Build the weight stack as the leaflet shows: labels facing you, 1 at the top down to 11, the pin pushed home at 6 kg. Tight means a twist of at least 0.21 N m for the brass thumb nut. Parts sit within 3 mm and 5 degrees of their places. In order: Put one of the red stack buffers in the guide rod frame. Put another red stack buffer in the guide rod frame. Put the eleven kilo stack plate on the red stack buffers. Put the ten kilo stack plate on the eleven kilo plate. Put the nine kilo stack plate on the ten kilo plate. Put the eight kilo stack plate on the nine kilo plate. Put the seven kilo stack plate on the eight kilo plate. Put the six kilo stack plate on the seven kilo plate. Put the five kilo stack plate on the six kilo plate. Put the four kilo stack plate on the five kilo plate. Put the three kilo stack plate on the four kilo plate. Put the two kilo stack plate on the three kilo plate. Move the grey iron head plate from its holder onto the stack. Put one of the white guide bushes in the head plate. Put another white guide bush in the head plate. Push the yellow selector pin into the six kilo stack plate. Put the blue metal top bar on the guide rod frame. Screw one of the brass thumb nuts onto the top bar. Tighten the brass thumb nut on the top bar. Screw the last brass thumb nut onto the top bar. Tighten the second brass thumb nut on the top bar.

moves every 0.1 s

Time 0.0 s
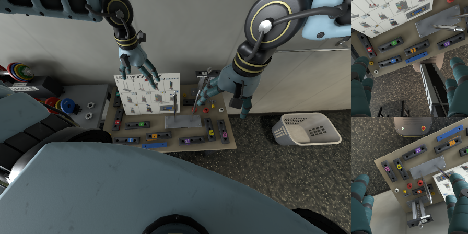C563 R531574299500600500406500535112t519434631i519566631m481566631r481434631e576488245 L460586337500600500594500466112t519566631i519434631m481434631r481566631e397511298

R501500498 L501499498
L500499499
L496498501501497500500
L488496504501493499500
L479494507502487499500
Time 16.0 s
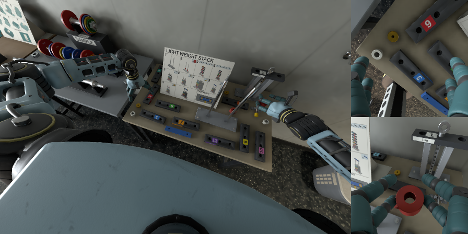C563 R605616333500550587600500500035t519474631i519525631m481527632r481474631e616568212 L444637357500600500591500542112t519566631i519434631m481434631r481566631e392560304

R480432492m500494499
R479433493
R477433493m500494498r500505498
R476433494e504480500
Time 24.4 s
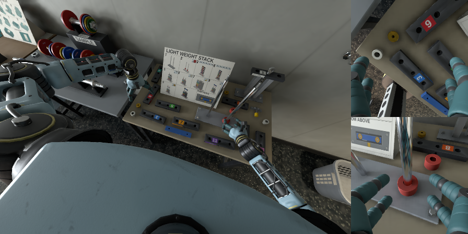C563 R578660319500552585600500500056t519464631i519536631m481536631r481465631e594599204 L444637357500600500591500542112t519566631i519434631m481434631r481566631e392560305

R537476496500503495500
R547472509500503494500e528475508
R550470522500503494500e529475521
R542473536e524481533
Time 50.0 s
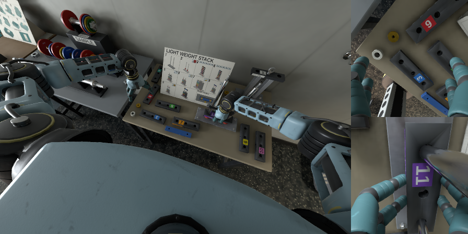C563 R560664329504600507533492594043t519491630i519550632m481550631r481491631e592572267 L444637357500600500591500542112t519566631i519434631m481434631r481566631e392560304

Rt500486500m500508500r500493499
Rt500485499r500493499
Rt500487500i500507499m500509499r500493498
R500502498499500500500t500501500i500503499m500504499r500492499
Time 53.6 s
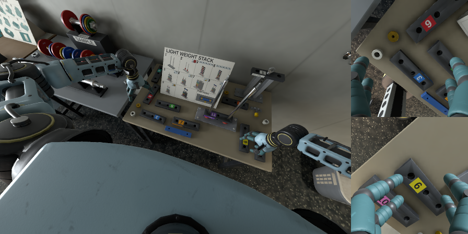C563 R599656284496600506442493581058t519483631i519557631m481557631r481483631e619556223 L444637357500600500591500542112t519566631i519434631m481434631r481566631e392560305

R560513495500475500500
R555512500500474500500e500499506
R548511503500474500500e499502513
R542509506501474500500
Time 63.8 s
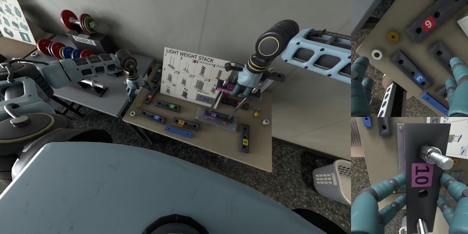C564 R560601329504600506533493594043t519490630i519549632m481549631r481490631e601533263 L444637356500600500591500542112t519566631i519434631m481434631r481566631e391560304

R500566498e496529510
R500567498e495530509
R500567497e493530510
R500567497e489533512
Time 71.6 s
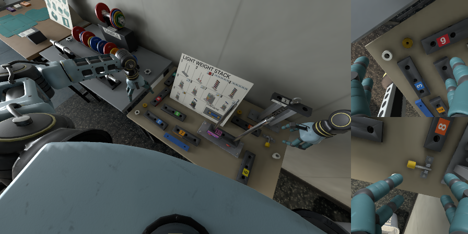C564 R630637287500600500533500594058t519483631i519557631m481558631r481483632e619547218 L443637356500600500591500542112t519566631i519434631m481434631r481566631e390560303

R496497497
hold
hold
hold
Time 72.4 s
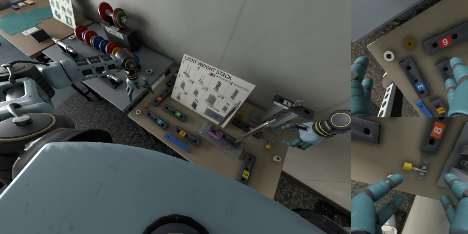C563 R631637288500600501533499594058t519483631i519557631m481558631r481483632e620547219 L444637357500600500591500542112t519566631i519434631m481434631r481566631e391560304

L506504498499509501500t500490500i500510500m500510500r500490500
L515511500497519502500t500488500i500512500m500512500r500488500
L531523504495533503500t500489500i500512500m500512500r500488500
L545532508495543504500t500489500i500511500m500511500r500489500
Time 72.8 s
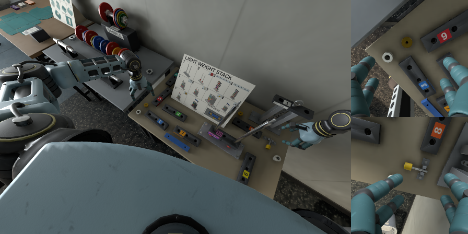C563 R631636288500600501533499594058t519483631i519557631m481558631r481483632e620547220 L448640357498600497597502526094t519555631i519444631m481444631r481556631e396563308

L554538517496551505500t500489500i500511500m500511500r500489500
L556539526499554504500t500489500i500511500m500511500r500489500
L552538535502553502500t500489500i500511500m500511500r500489500
L546535540505549499500t500491500i500511500m500511500r500489500
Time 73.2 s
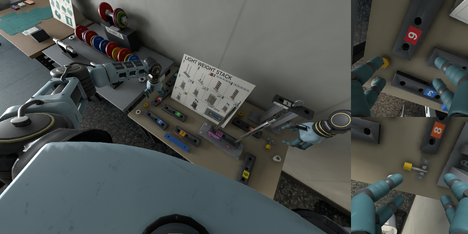C563 R631637288500600501533499594058t519483631i519557631m481558631r481483632e620547219 L465653364492600496594507468070t519542631i519456631m481456631r481544631e416572317

L533529537506538498500t500492499i500512499m500512499r500488499
L521523528505525497500t500497500i500503500m500503500r500497500
L510514517504513498500t500491498i500513498m500513498r500487498
Lt500501500i500499500m500499500r500501500
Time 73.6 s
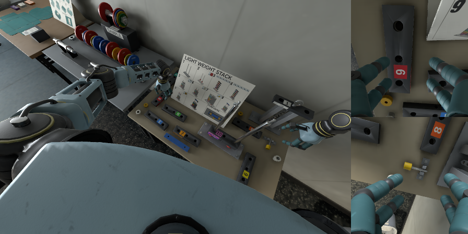C563 R631637288500600501533499594058t519483631i519557631m481558631r481483632e620547219 L474662375494600503578507438053t519535631i519465631m481465631r481535631e431576320

hold
L499500500501500499500t500504501
hold
hold
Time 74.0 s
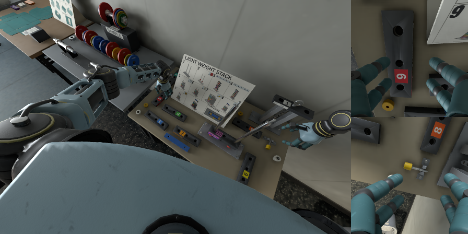C563 R631637288500600501533499594058t519483631i519557631m481558631r481483632e620547219 L475662376495600504577507437055t519536631i519464631m481464631r481536631e432576320

hold
Le502510495
Le503518491
Le505523488
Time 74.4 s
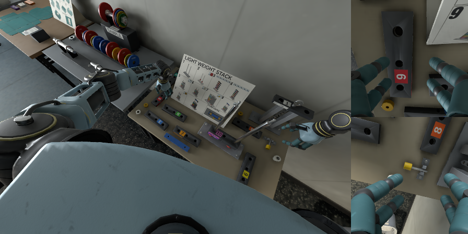C563 R631637288500600501533499594058t519483631i519557631m481558631r481483632e620547219 L475662376495600504577507436056t519536631i519464631m481464631r481536631e432579318

Le506523487
Le508523487
Le510522486
Le512521486
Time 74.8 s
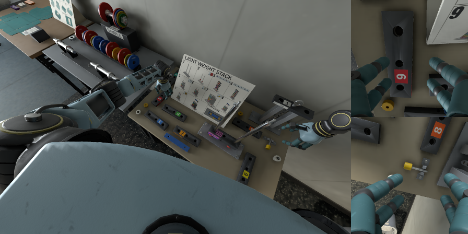C563 R631637288500600501533499594058t519483631i519557631m481558631r481483632e620547219 L475662376495600504577506437056t519536631i519464631m481464631r481536631e433586314

hold
hold
hold
hold
Lt500498500i500497500m500497500
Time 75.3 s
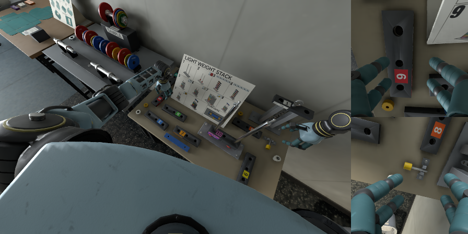C563 R631637288500600501533499594058t519483631i519557631m481558631r481483632e620547219 L475662376495600504577507437056t519536631i519464631m481464631r481536631e435590311

Lt500481500i500486500m500486500r500487501
Li500486500r500488501
Li500488500m500488500r500487501
Li500490500m500490500r500488500
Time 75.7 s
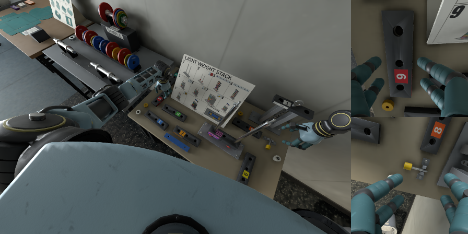C563 R631637288500600501533499594058t519483631i519557631m481558631r481483632e620547219 L475662376495600504577507437051t519518631i519451631m481451631r481524632e435590311

Li500492500m500492500r500491499
Li500493500m500493500r500494499
hold
hold
hold
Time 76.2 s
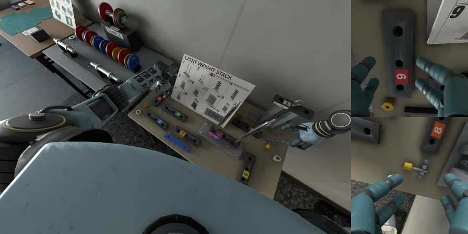C563 R631637288500600501533499594058t519483631i519557631m481558631r481483632e620547219 L475662376495600504577507437058t519517631i519443631m481443631r481517631e435590311

hold
hold
L498500499
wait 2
L499507500
L499515501
L499520501500501500500
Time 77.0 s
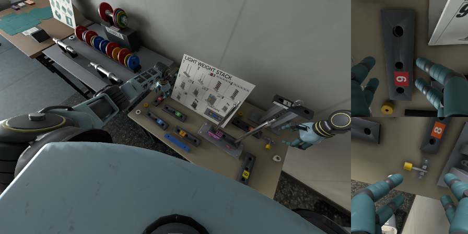C563 R631637288500600501533499594058t519483631i519557631m481558631r481483632e620547219 L474665376495600504577507437058t519517631i519443631m481443631r481517631e436590311

L499521501
L499519500
L499517499
L498511499
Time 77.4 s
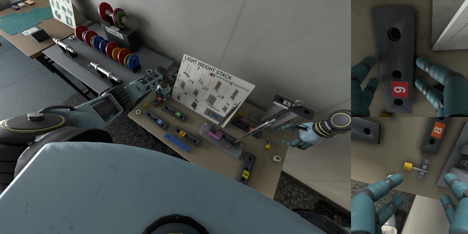C563 R631637288500600501533499594058t519483631i519557631m481558631r481483632e620547219 L474672376495600504577507436058t519517631i519443631m481443631r481517631e441590312

hold
hold
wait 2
Lt500495500i500504500m500504500r500495500
hold
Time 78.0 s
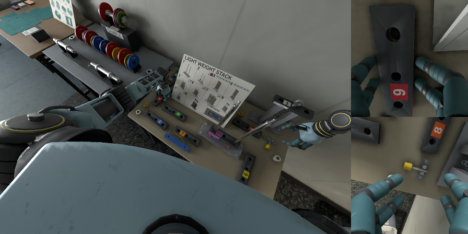C563 R631637288500600501533499594058t519483631i519557631m481558631r481483632e620547219 L474673376495600504576507436054t519515631i519444631m481445631r481515631e442590312

Lt500495500i500504500m500504500r500495500
Lt500495500i500504500m500504500r500495500
Lt500499500i500504500m500504500r500499500
Li500504500m500504500
Lt500493497i500508501m500508501r500490496
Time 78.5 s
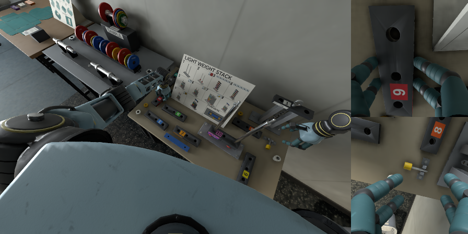C563 R631637288500600501533499594058t519483631i519557631m481558631r481483632e620547219 L474673376495600504576507436048t519512632i519449631m481449631r481513632e442590312

Lt500481490i500529499m500529499r500472485
Lt500471483i500549492m500548492r500460471
L499499499t500470480i500555487m500555487r500458465
Lr500459466
Lt500471481
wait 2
L499489500
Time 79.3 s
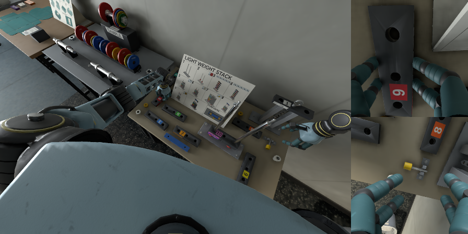C563 R631637288500600501533499594058t519483631i519557631m481558631r481483632e620547219 L474673376494600504576507436043t519509630i519450632m481450632r481510631e442590311

L499478499
L499463499500501499500e481500500
L500451497500503500500
L502436494501507500500
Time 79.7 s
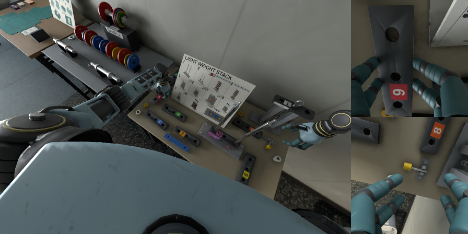C564 R631636287500600501533499594058t519483631i519557631m481558631r481483632e620547218 L474664375495600504576506435043t519509630i519450632m481451632r481510631e436590310

L505427491501510500500
L510423487500513500500
L513425483500514501500e489488506
L517428479500515501500e495489507
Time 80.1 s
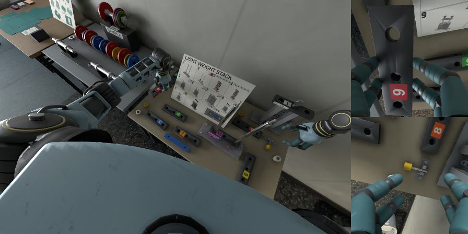C564 R631636287500600501533499594058t519483631i519557631m481558631r481483632e620547219 L477641373496600505567507426043t519509630i519450632m481450632r481510631e428587312

L520430475500516501500t500472482m500554487r500459467e497485509
L524433471500517500500e496476515
L527435468500518500500e496467519
L530438465500519500500e500462521
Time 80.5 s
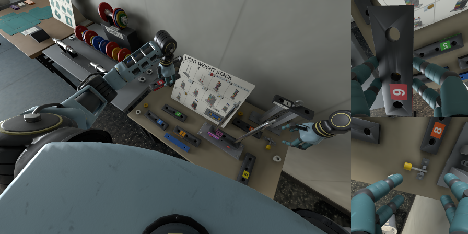C564 R631637287500600501533499594058t519483631i519557631m481558631r481483632e620547219 L485620364497600507552507415043t519509630i519450632m481451632r481510631e425581316

L532441463499519501500e505459521
L535445460499519501500e510457520
L537448458500520501500e516456519
L540451457500520500500e520454517
